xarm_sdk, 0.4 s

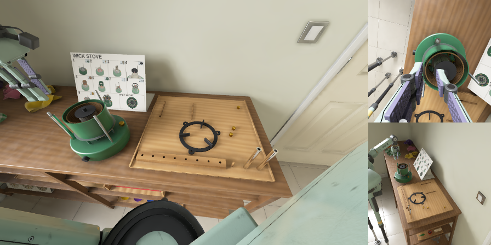R 706 179 301, 0 1 -100, 94 -34 0, 23. Base. Head -28 46. Camera 227 -38 506, 61 -33 -72, -47 -88 0
arm.set_servo_cartesian([706.3, 179.4, 300.9, -179.8, -0.5, 70.1])
arm.set_gripper_position(162)
base.move(0.0, 0.0, 0.0)
head.move(-28.0, 46.0)

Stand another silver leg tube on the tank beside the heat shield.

arm.set_servo_cartesian([627.3, 91.0, 298.6, -179.9, -0.2, 68.2])
base.move(-0.2, 0.1, 0.0)
